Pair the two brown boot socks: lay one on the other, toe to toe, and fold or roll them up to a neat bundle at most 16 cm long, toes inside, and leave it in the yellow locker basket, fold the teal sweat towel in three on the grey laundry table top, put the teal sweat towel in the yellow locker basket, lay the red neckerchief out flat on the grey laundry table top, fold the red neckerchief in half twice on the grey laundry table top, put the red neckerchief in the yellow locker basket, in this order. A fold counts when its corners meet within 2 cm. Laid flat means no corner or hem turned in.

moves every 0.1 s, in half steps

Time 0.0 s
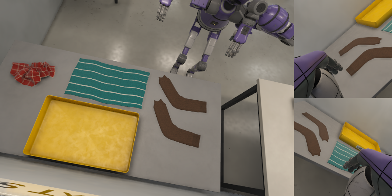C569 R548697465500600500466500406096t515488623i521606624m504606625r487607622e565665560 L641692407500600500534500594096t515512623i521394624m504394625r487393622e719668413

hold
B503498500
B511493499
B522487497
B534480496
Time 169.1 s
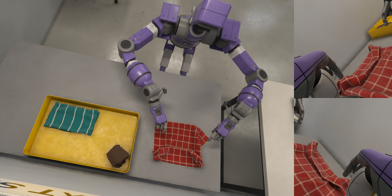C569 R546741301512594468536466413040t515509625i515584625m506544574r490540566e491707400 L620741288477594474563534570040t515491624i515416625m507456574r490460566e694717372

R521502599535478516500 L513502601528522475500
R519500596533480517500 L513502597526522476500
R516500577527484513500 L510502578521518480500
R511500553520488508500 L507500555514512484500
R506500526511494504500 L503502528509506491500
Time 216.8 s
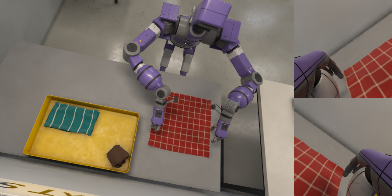C569 R541752302497599486483485403040t515509624i515584625m506543575r490540567e498703393 L627752288498599485516515598040t515491624i515416626m507457574r490459566e689721369

R512496586523500497500 L517498583523502497500
R509500558517500498500 L511500557517502498500
R504500529 L506500529
R501500511
L501500502
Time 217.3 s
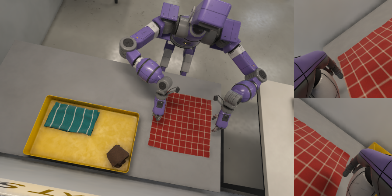C569 R544751319500600499482499402040t515509624i515584625m506543575r490540567e494701397 L630751304500600499517501599040t515491624i515416626m507457574r490459566e694719373

hold
R502504499502500499500 L500504500
R502522499 L500522500502500499500
R502544499502500499500 L497544499504500498500
R500562500504498498500 L497560499504500500500
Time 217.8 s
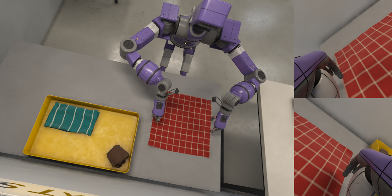C569 R544757319500600501482501402040t515509624i515584625m506543575r490540567e494704397 L630757304501600501517499599040t515491624i515416626m507457574r490459566e694721373

R502564499e504524496 L497564499
R500552500 L498552501
R500530500 L500532500
R500514500
L501510502
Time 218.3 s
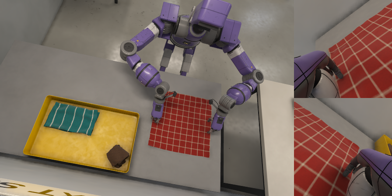C569 R544766319501600501483501401040t515509624i515584625m506543575r490540567e495708397 L630766304500600500517500599040t515491624i515415626m507457574r490459566e694725374

hold
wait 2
R498510501
R498510501503502501500 L500510500i501501499
Ri500501501 L500512500
hold
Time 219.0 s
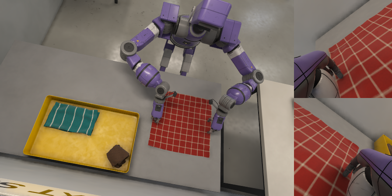C569 R544766319500600500483500402040t515509624i515584625m506543575r490540567e495708396 L630766304500600500517500599040t515491624i515415625m507457574r490459566e694725374

hold
Li500501501
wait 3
Lt500499500
R498512501i500502500
hold
Ri500502499
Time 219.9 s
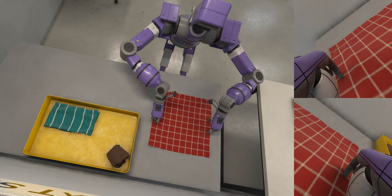C569 R544766319500600500483500402040t515509624i515584626m506543575r490540567e495708397 L630766304500600500517500599040t515491624i515416625m507457574r490459566e694725374

hold
Li501501501
hold
hold
Rt500505500i500494501 Lt500495500i500504500
L501512502502502499500
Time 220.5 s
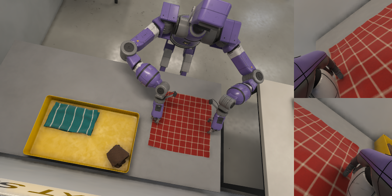C569 R544766319500600500483500402037t515511624i515584625m506543575r490540567e495708396 L630766304500600499517501599037t515489624i515416626m507457574r490459566e694725374

hold
Rt500504500i500495500 Lt500496500i500504500
Lt500496500i500504500
Rt500503500i500495500
Rt500504500i500495500 Lt500496500i500504500
Li501505500
Rt500504500i501495500 Lt501496500
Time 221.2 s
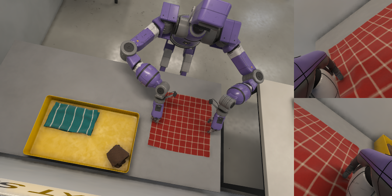C569 R544766319500600500483500402030t515517624i514580625m506543575r490540567e495708396 L630766304500600499518501598032t514485624i514419626m507457574r490459566e694725375

Rt500504500i501495500 Li501505500
Ri501495500 Lt500496500i500505500
Rt500504500i500495500 Lt500496500i500505500
Rt500504500i500495500 Li500505500
R501510502t500504500i500495500 Lt501496500i501506500
Rt500504500i500495500
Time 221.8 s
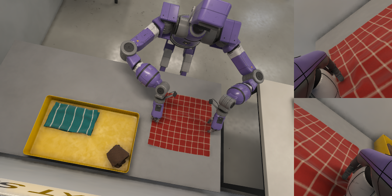C569 R544766319500600500482500402024t515521624i514576625m506543575r490540567e495708396 L630766304500600499518501598027t515482624i514423626m507457574r490459566e694725375

Rt500504500i500495500 Lt500496500i500506500
Rt500504500i501495500 Lt500496500i500506500
R498512501t500504500i501495500 Li500506500
Rt500504500i500495500 Lt500496500i500507500
Rt500505500i500495500 Lt500496500i500507500
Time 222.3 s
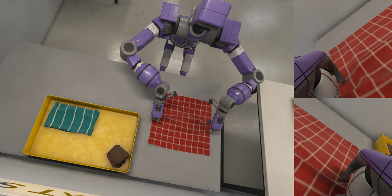C569 R544766319500600500482500402017t515526625i515572625m506543575r490540567e495708396 L630766304500600499518501598020t515477624i514428626m507457574r490459566e694725375

Rt500505500i500495500 Lt500496500i501507499
Rt500505500i500495500 L501512502t500496500i501508499
R499510503t500505500i500495500 Lt500496500i501507500
Rt500505500i500494500 Lt500496500
R500512500t500505500i501494500 Lt500495500i500505500
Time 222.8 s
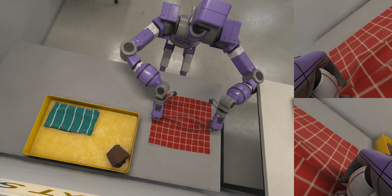C569 R544766319500600500482500402007t515532625i515566626m506543575r490540567e495708396 L630766304500600499518501598010t515472624i515437626m507457574r490459566e694725375

Rt500505500i501494500 Lt500496500i501506500
Rt500505500i501494500 Lt500496500i501506500
R499510503t500505500i500494500 Lt500495500i501506500
Rt500506500i500494500 Lt500495500i501507500
R498512501t500506500i501494500 Lt500495500i501507499
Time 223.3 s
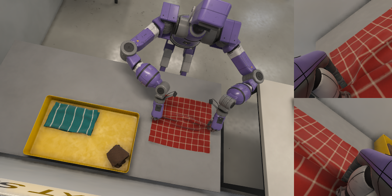C569 R544766319500600501482501402000t515539625i516557626m506543575r490540567e495708396 L630766304500600499518501598000t515465625i516444626m507457574r490459566e694725375

Rt500507500i501494500 Lt500495500i501508498
Rt500507499i501493499 Lt500495500i501507498
Rt500507498i501492498m500500499r500500499 Lt500494500i500502500
R498512501t501519494i503480493m500500497r500500497 L502512499t501491497i502511497m500500499r500500499
Rt503528489i505472488 L502512499t502481492i504521491m500500497r500500497
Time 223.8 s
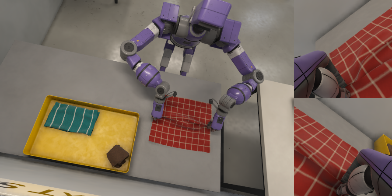C569 R544766319501600501483501402000t514541626i516555627m506543573r490540565e495708396 L630766304500600500518500598000t515462625i516447626m507457574r490459566e694725375

Rt504531487i506470486m500500497r500500497 Lt503473488i506528487
Rt504530487m500500497r500500497 Li505527487m500500497r500500497
Rm500500497r500500497 Lm500500497r500500497
Rm500500497r500500497 Lm500500497r500500497
R498510501m500500497r500500497 L500510500m500500497r500500497
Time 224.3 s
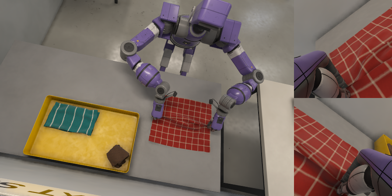C569 R544766319500600501483501402000t514542626i516555627m506544569r490540560e495708396 L630766304500600500518500598000t515462625i517448626m507456569r490459561e694725375

R498492501m500500497 L500494500m500500497r500500497
R497468499500500500500m500500497r500501497 L502468499502500499500m500500497
R496432493496500502500m500500497 L501430493m500500497r500499497
R496400488495500503500 L498400487496500500500m500500497
R495390473490500503500m500501498r500501499e505450497 L494390470489500501500m500499498
